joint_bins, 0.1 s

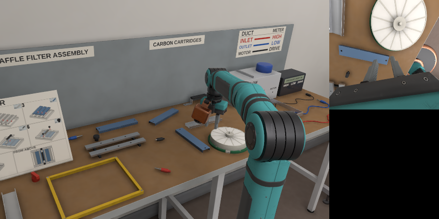R joints 45 -6 106 -1 80 -146, 432 -380 112, -1 -1 -100, -98 -18 1, 34. Base. Camera -129 664 743, 56 -70 -44, -77 -64 4

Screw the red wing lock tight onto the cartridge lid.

117 127 129 127 129 128 80 128 128 128
